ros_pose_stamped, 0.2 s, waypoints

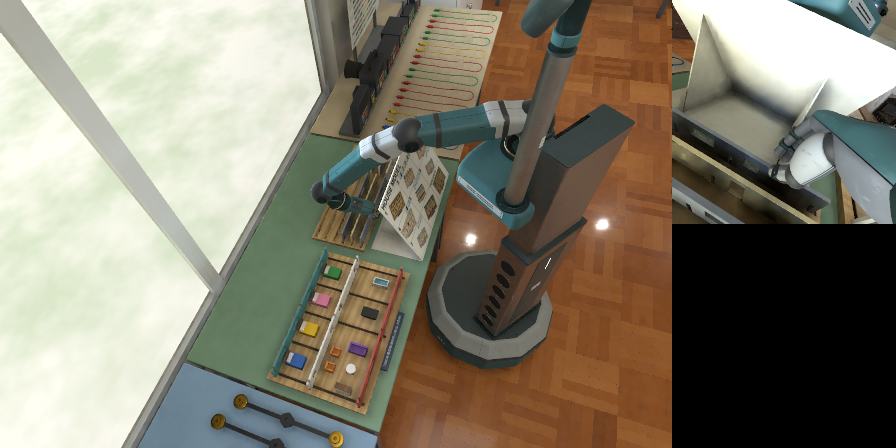R 339 397 874, 16 -28 -95, -81 -59 4, 14, tips 15 32 124, 21 61 126, 4 62 125. Base. Camera -485 886 2203, 53 -23 -82, -55 -83 -12
pose: {position: {x: 0.3392, y: 0.3966, z: 0.8743}, orientation: {x: 0.881, y: -0.443, z: 0.136, w: 0.093}}
gripper: {position: 0.0140}
thumb: {thumb_x: 0.0148, thumb_y: 0.0322, thumb_z: 0.1242}
index: {index_x: 0.0208, index_y: 0.0610, index_z: 0.1257}
middle: {middle_x: 0.0044, middle_y: 0.0616, middle_z: 0.1254}
base: {forward: 0.0000, left: 0.0000, turn_left: 0.000}

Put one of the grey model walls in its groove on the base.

pose: {position: {x: 0.3390, y: 0.3967, z: 0.8708}, orientation: {x: 0.881, y: -0.444, z: 0.137, w: 0.088}}
gripper: {position: 0.0143}
thumb: {thumb_x: 0.0147, thumb_y: 0.0323, thumb_z: 0.1242}
middle: {middle_x: 0.0044, middle_y: 0.0622, middle_z: 0.1256}
